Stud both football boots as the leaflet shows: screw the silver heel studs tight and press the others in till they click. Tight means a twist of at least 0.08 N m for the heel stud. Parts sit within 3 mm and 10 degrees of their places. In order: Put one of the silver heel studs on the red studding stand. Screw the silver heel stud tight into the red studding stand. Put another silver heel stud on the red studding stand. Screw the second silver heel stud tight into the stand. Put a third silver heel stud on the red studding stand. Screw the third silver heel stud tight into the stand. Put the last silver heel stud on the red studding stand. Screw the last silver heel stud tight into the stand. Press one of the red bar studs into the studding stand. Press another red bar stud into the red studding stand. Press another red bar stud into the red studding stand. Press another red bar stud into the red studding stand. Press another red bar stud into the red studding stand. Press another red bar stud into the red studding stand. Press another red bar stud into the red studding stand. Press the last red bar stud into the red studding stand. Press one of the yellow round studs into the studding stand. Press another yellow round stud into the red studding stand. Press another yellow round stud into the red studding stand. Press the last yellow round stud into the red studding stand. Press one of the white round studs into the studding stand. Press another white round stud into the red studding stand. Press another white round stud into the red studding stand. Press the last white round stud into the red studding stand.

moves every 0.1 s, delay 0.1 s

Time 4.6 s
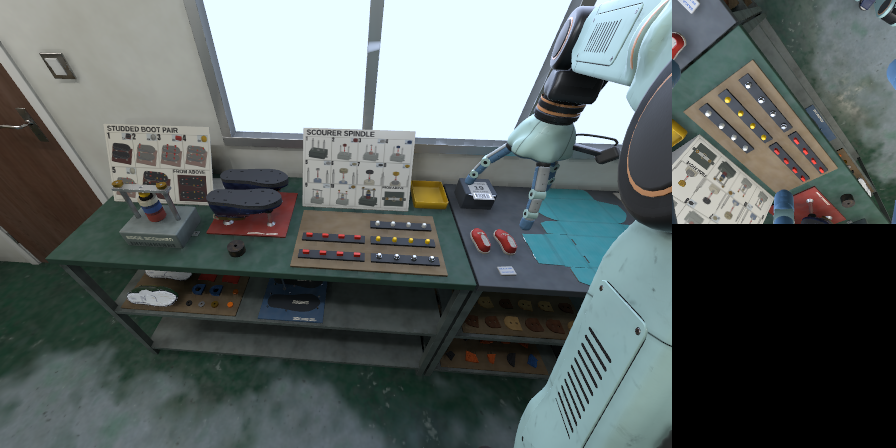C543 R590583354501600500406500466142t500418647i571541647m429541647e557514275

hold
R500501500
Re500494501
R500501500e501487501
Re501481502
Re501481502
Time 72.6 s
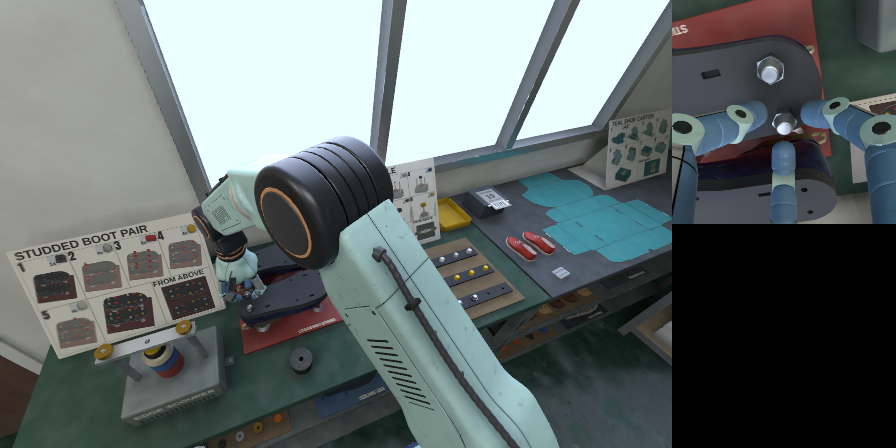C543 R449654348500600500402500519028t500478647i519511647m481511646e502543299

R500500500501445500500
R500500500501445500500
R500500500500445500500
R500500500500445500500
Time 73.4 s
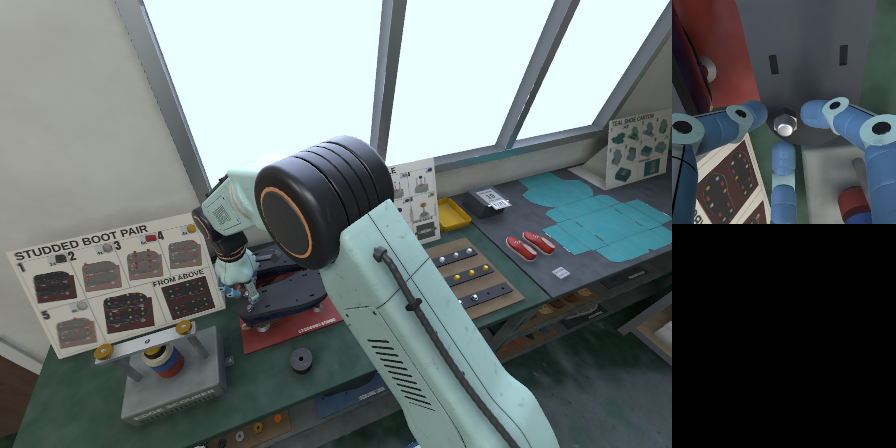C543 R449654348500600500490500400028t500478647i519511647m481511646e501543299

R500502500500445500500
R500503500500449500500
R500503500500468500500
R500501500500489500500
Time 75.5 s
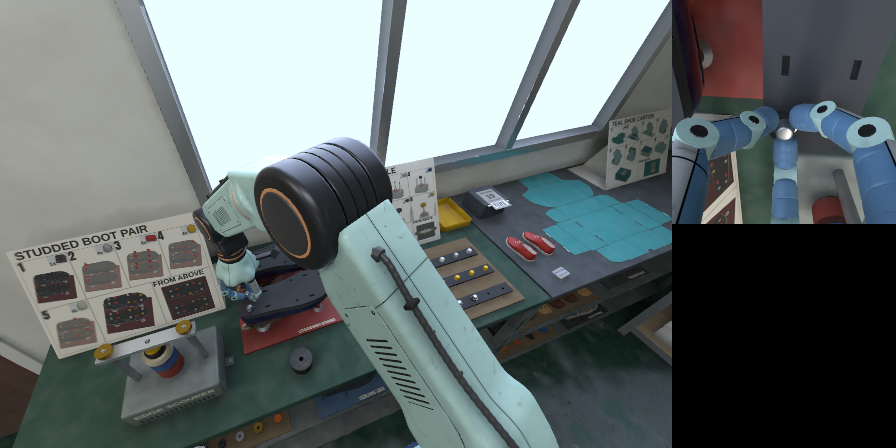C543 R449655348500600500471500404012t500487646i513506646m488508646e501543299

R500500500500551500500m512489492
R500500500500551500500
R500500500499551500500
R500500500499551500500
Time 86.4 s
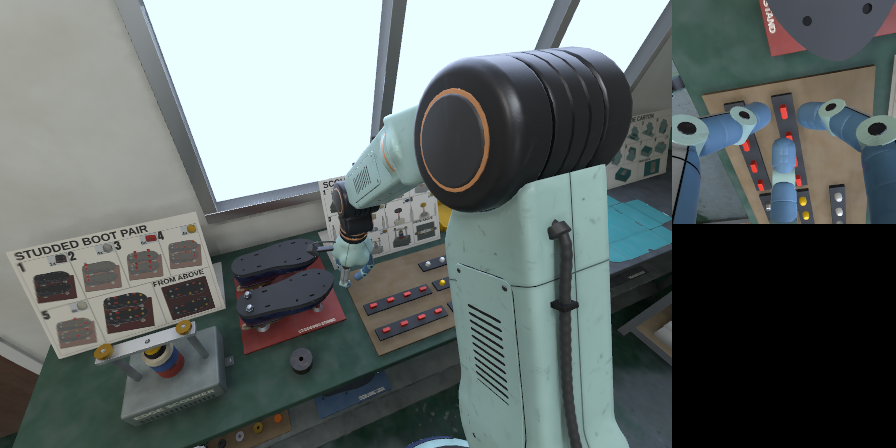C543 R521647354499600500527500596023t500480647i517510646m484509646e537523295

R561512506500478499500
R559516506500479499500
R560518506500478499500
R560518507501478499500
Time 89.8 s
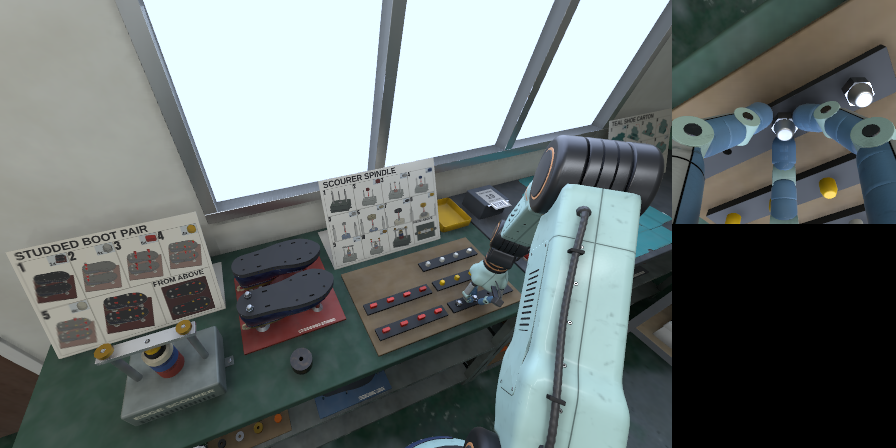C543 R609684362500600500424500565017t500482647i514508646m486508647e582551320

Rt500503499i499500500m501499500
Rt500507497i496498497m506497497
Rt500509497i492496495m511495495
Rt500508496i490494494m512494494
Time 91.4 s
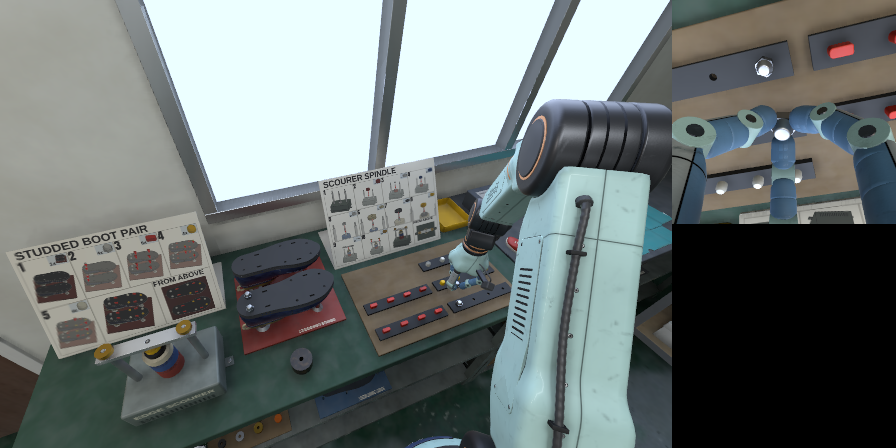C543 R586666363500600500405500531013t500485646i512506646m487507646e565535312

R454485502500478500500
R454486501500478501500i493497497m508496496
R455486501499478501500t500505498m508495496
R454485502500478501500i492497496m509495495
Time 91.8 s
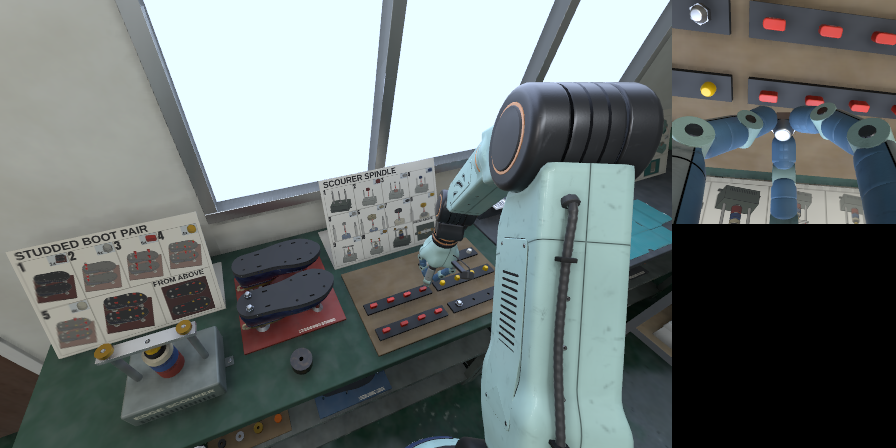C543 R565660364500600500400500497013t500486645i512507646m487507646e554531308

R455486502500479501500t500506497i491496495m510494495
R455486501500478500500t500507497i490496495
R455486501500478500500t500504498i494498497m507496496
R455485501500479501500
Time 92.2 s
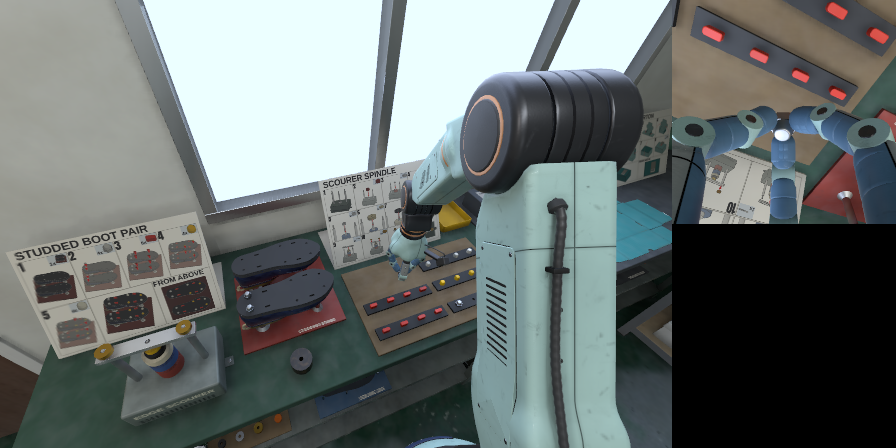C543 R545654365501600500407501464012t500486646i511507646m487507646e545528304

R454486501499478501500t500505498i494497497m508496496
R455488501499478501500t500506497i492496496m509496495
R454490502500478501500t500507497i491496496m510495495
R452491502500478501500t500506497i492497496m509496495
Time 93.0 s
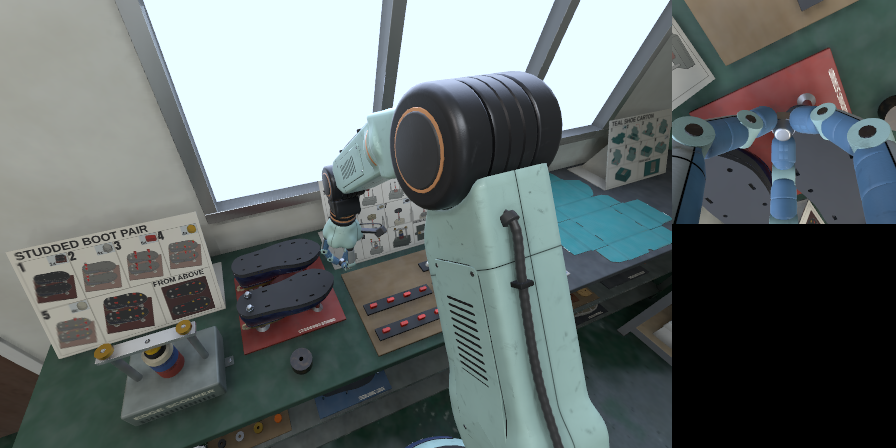C543 R504645366500600500450500413012t500485646i512507646m487507646e528531303

R453500501500479501500
R453500501500478501500
R453500502501478501500t500505498i493497497m509496496
R452500502500478500500m508496496
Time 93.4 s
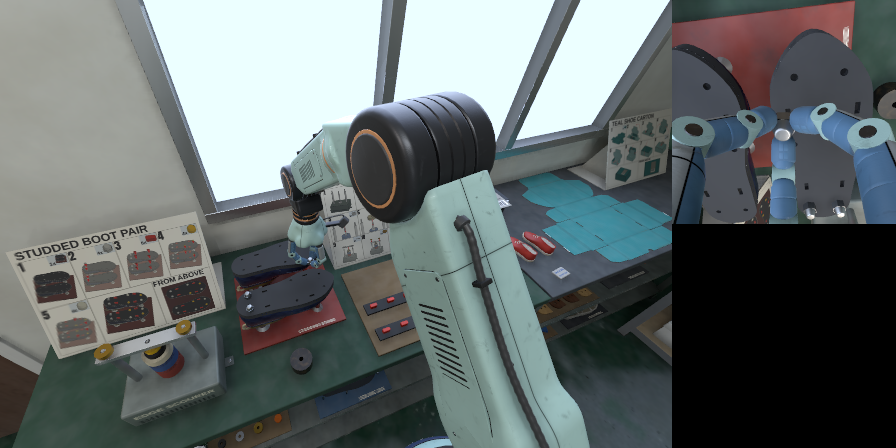C543 R483645367500600500481500402013t500486645i512507646m487507646e518536305

R453500501500479500500t500506497m509496495
R452501501500478501500t500504498i494497497m507496496
R452500501500478501500t500505498i493497497m508496496
R452500502500478501500t500506497i491496495m509495495
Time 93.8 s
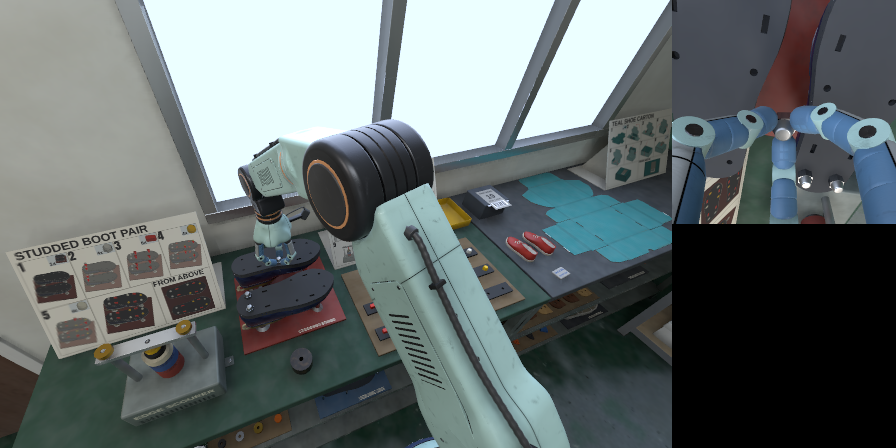C543 R462645368501600500515499401012t500486645i512507646m488507646e507545307

R452500502501478501500t500507497i490495495m511494495
R460505501501482501500
R472512500500487501500
R485513501500493501500
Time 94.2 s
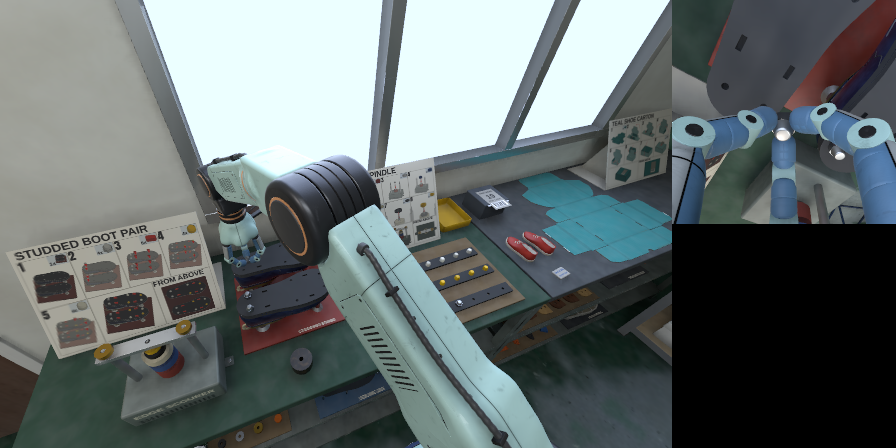C543 R443647369500600500543500410012t500486645i512507646m488507646e498556309

R495507501
Rt500504498i494498497m507496496
R500500499500500500500
R500500500
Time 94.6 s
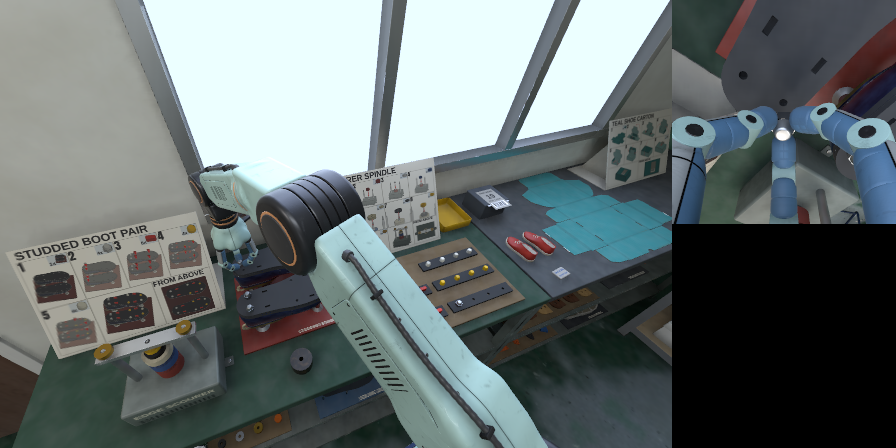C543 R441650369500600500547500412012t500486646i512507646m488507646e497558309

hold
R501504501
R501510502
R501512503
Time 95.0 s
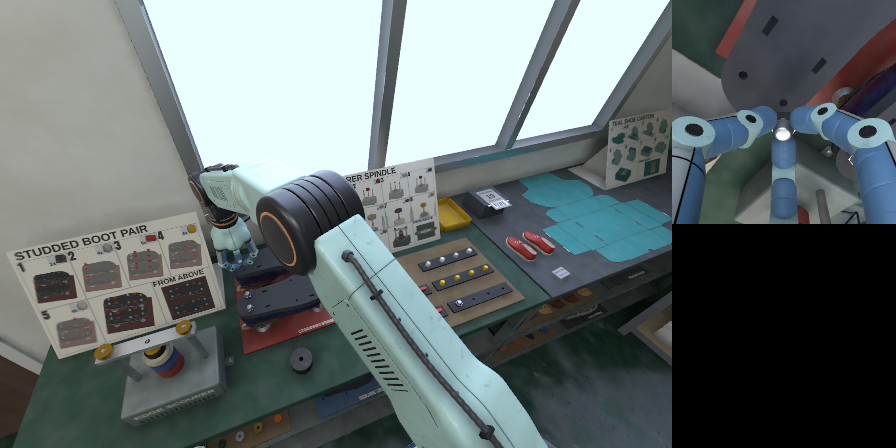C543 R441651369500600500547500412013t500486646i512507646m487507646e496559310

R501509502
R500506501
R500505500
hold
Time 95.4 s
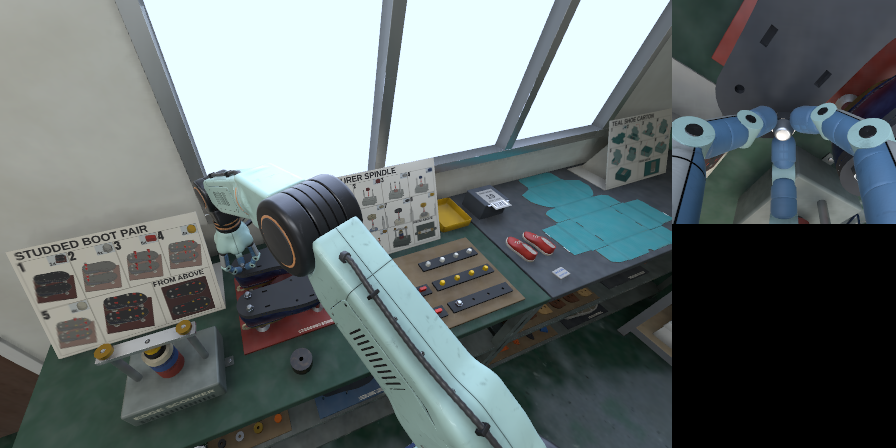C543 R441655370500600500547500412013t500486645i512507646m487507646e496561310

R500501500
hold
hold
R500501500500523500500
R500501500500546500500
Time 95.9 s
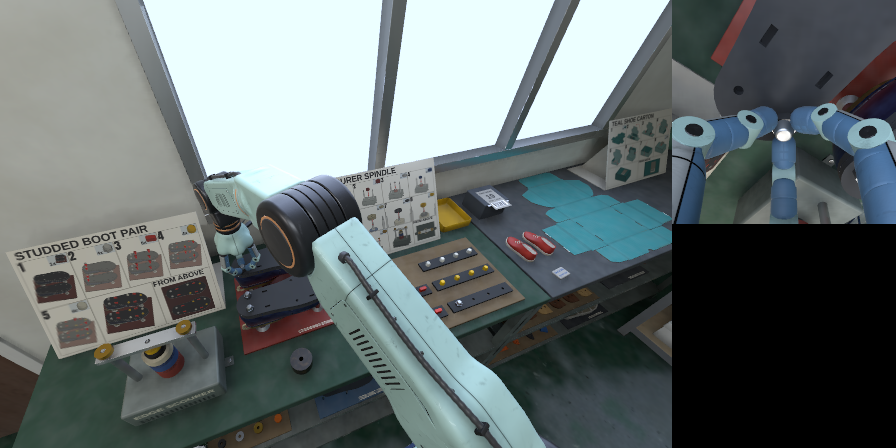C543 R441655370500600500534500406012t500486645i512507646m487507646e496561310

R500501500500553500500i494497497m509496495
R500501501500554500500t500505498i492496496m510495495
R500500501499555500500t500506498i491496496
R500500501499554500500i490496495m511493494
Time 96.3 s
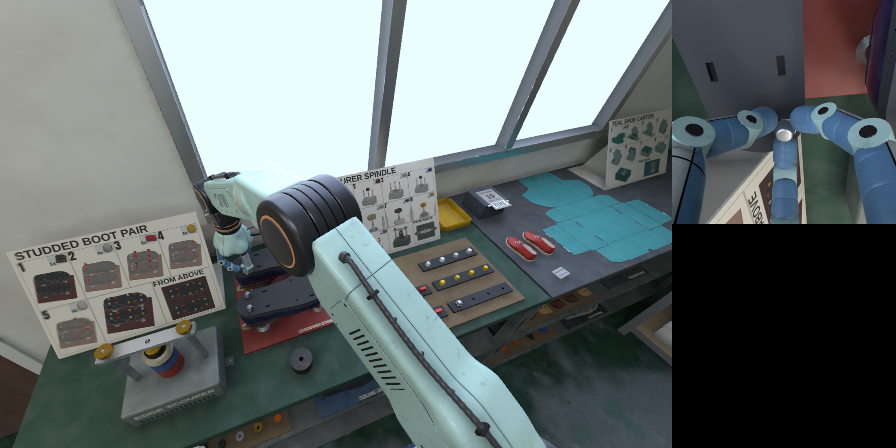C543 R441655370500600500454500411012t500486645i512507646m488508646e496561310

R500501500500554500500
R500501500500555500500
R500500501499554500500
R500500501499555500500
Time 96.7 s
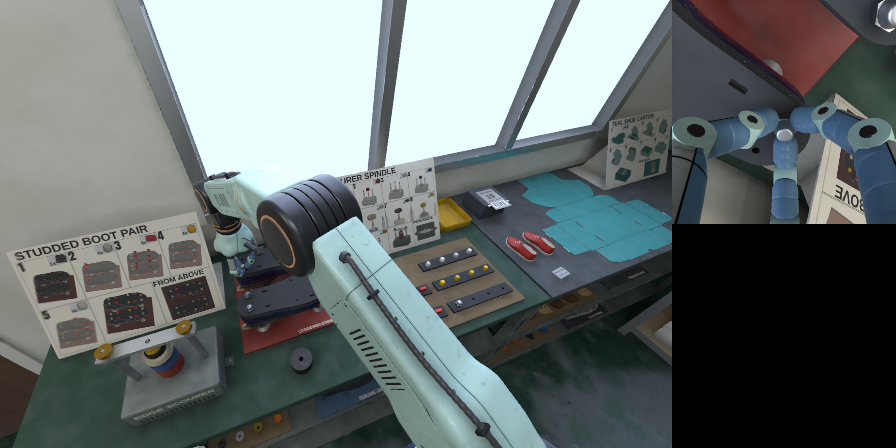C543 R441655370500600500404500473012t500487645i512507646m488508646e496561310

R500501501500555500500
R500501500500555500500
R500500501499554500500
R500500501499554500500
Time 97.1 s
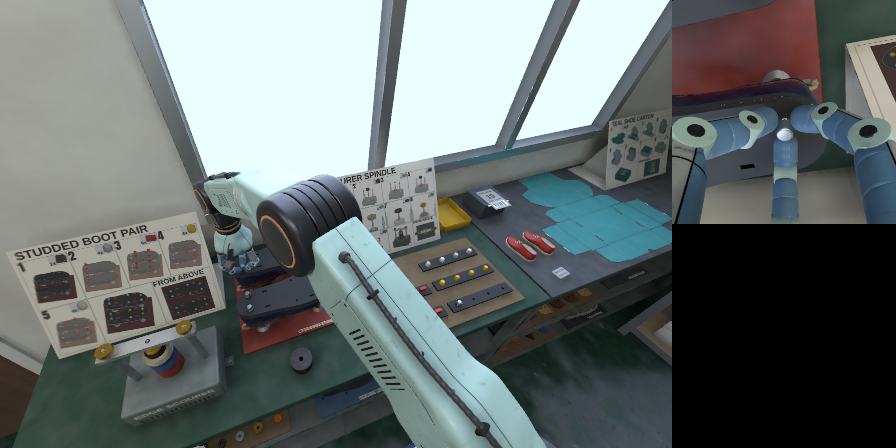C543 R441655370500600500415500552012t500486646i513507646m489508646e496561310

R500500501500555500500t501506497i489496495m509493495
R500501500500555500500
R500501500500555500500
R501500501500554500500
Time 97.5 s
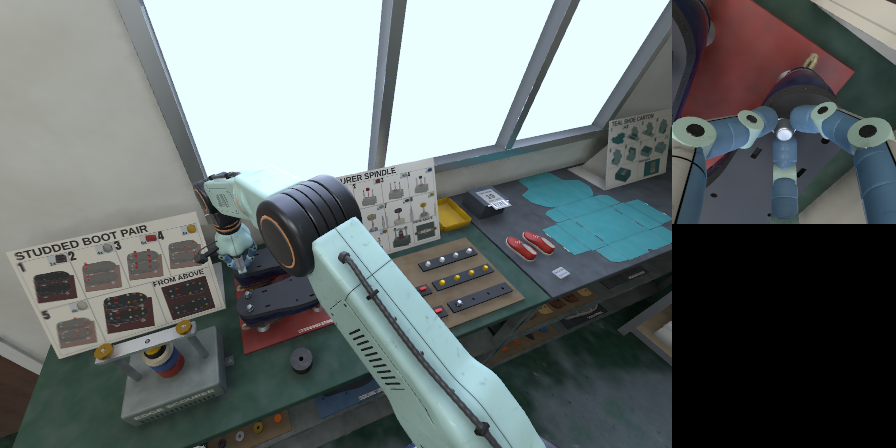C543 R441655370500600500482500598012t500486646i512507646m488507646e496561310

R501500501500554500500
R500500501499555500500
R500500501499554500500t501507497i489498495
R501500500500554500500
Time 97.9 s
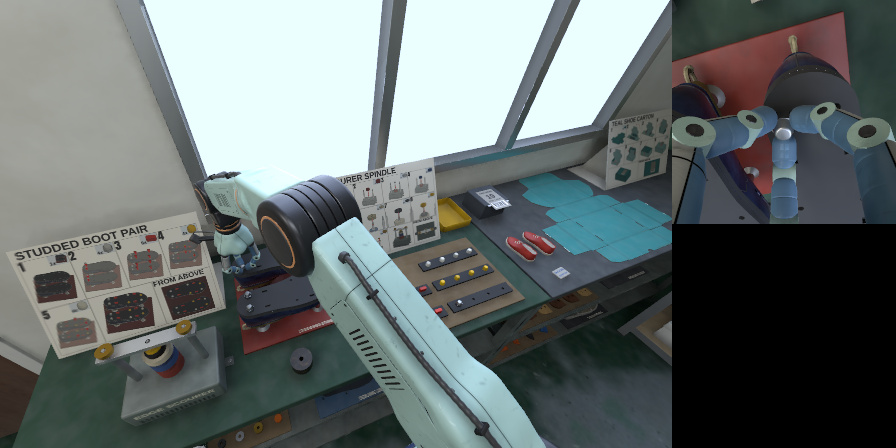C543 R441655370500600500560501580012t500486646i512506646m488507646e496561311

R501500500500554500500
R500500500500555500500
R500500500500555499500
R500500500500555499500
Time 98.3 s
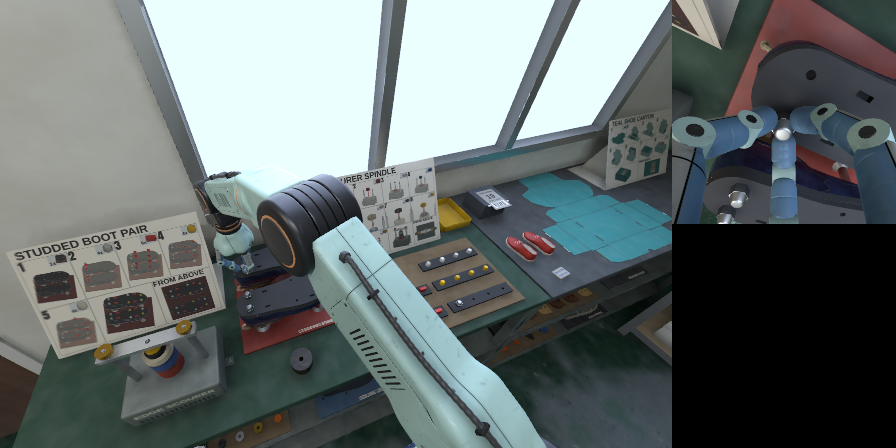C543 R441655370500600500599500511012t500486646i511507646m488507646e496561310

R501500500500555500500
R501500500500551500500
R500500501500531500500
R500500500500510500500
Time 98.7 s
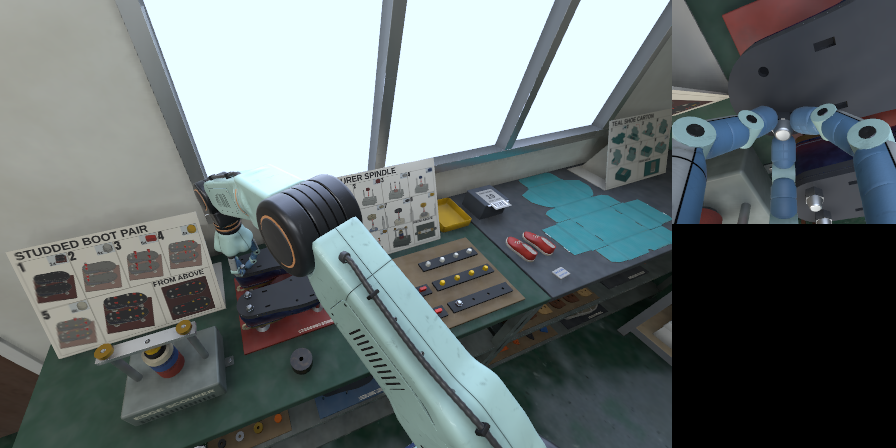C543 R441655370500600500584500445012t500486646i511508646m487507646e496561310

Rt501505497i492497496m509494494
Rt501503498i494498497m508495495
Rt501503499i495498498m506496497
Rt500501499i498499499m502499499
Rt500499500i501501500m499501500
Rt500497500i503502500m497502500
Rt500496500i504503500m496503500
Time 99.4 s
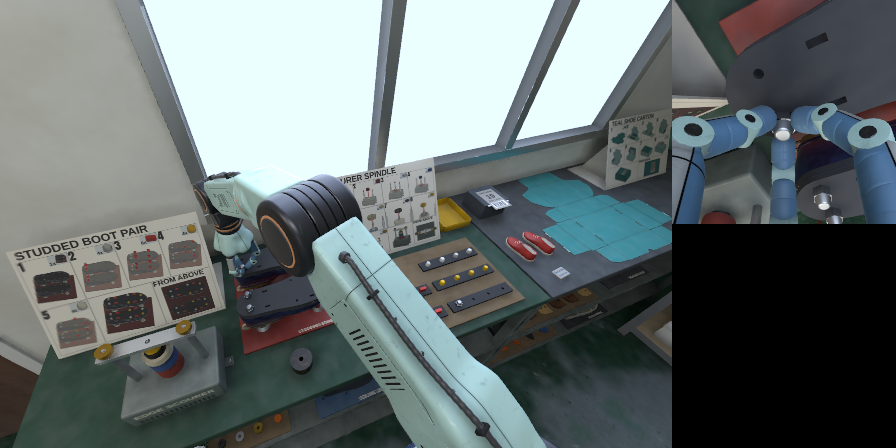C543 R441655370500600500583500444015t500484646i512508646m486508646e496561310

Rt500494500i505503500m495503500
hold
Rt500498501i503501501m498501500
R500500500500497500500
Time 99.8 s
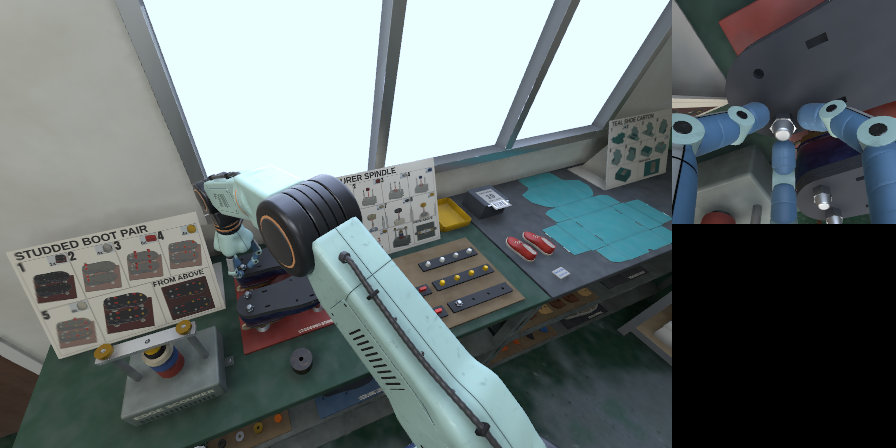C543 R441655370500600500583500444026t500479646i517511646m481511646e496561310

R500498500500477500500
R500496500500456500500
R500496500500447500500
R500499500500445500500
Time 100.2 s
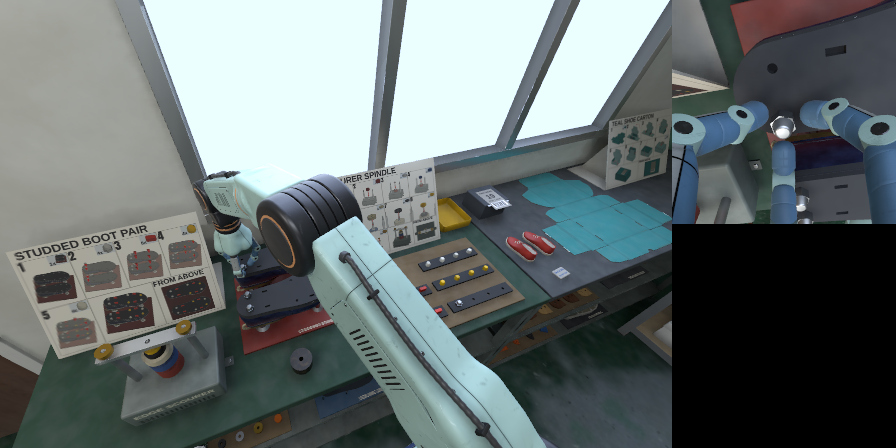C543 R441654370500600500599500485027t500479647i519511647m481511646e496560310

R500500500500445500500
R500500500500445500500
R500500500500445500500
R500500500500445500500
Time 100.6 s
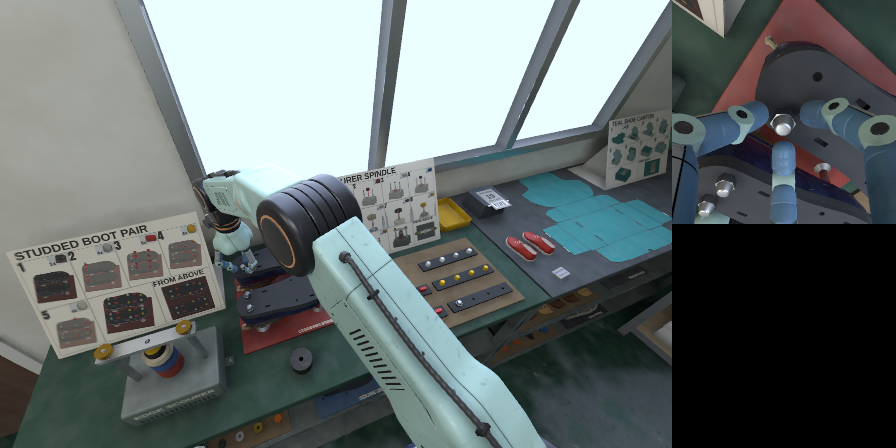C543 R441654370500600500578500563027t500479647i519511647m481511646e496560310

R500500500500444501500
R500500500500444501500
R500500500500445500500
R500500500500445500500t500499500
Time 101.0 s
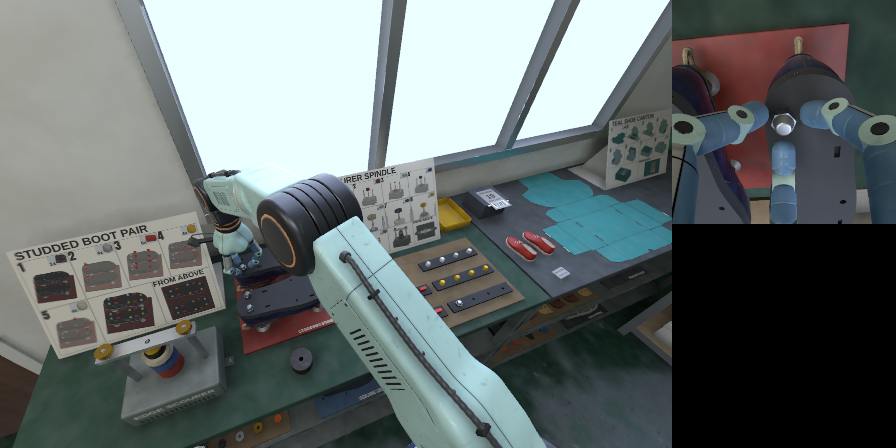C543 R441654370500600500505500600027t500479647i519511647m481511646e496560310

R500500500500445500500
R500500500501445500500
R500500500501445500500
R500500500500445500500
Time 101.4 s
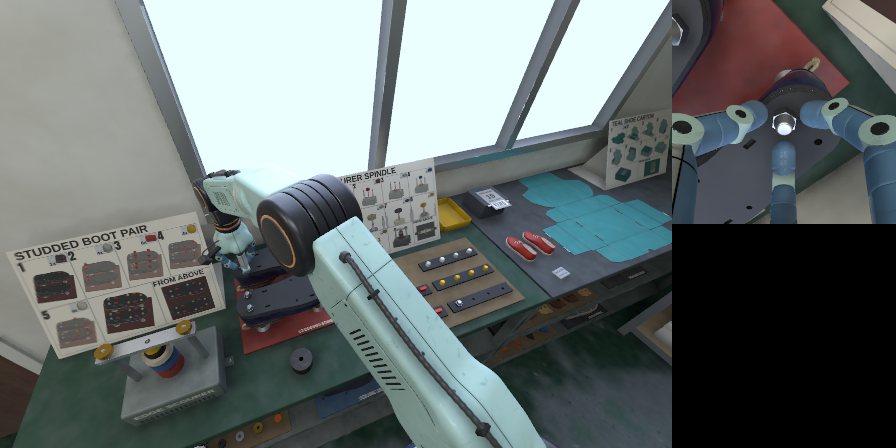C543 R441654370500600500430500571028t500478647i519511647m481511646e496560310

R500500500500445500500
R500500500500446500500
R500500500500446500500
R500500500500446500500
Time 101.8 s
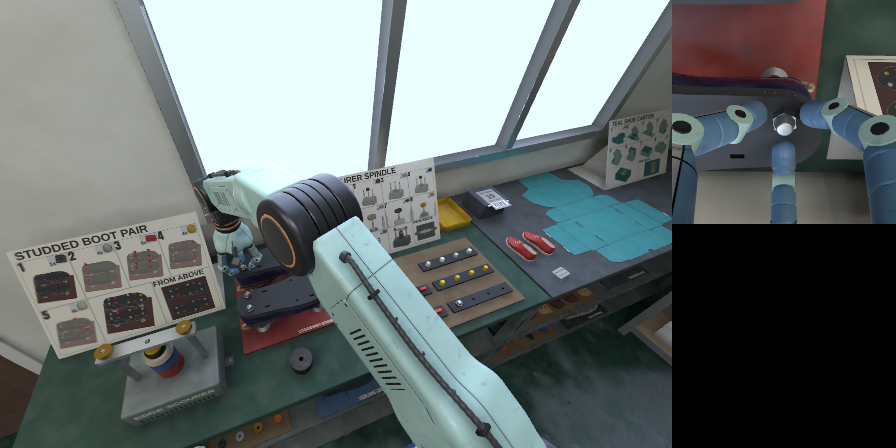C543 R441654370500600500400500495028t500478647i519511647m481511646e496560310

R500500500500445500500
R500500500500445500500
R500500500501446500500
R500500500501445501500
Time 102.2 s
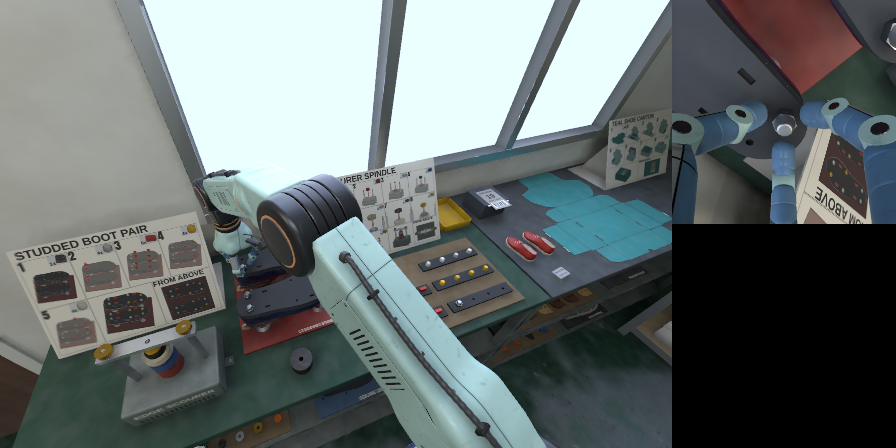C543 R441654370500600500437500422028t500478647i519511647m481511646e496560310

R500500500500446500500
R500500500500445500500
R500502500500445500500
R500504500501449500500
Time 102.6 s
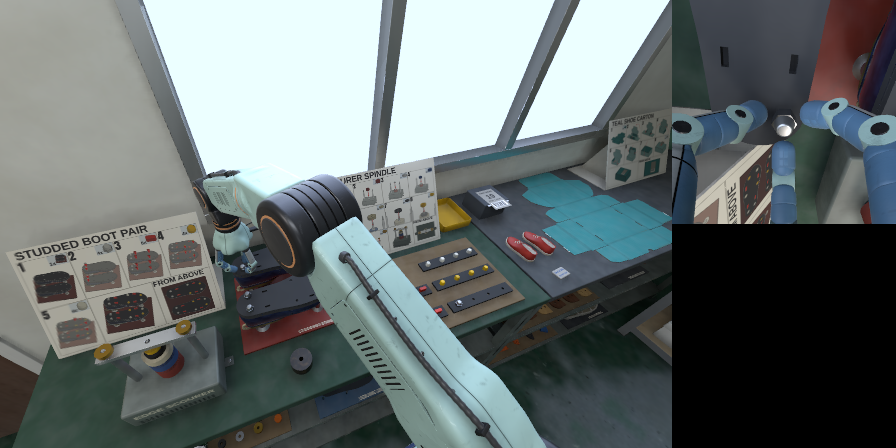C543 R441654370500600500514500401028t500478647i519511647m481511646e496561310

R500503500500468500500
R500501500500489500500
hold
hold
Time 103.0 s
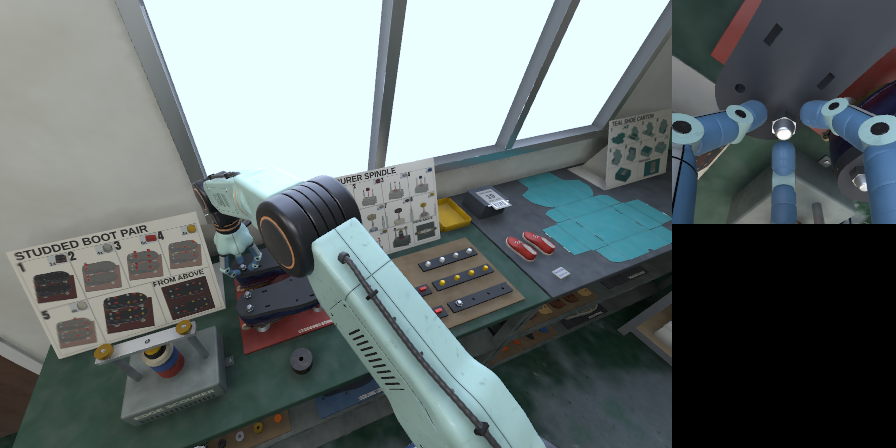C543 R441655370500600500551500414028t500478647i519511647m481511646e496561310

Rt500505500i495497500m504498500
hold
Rt500505500i495497500m504498500
Rt500505500i495497499m504498500
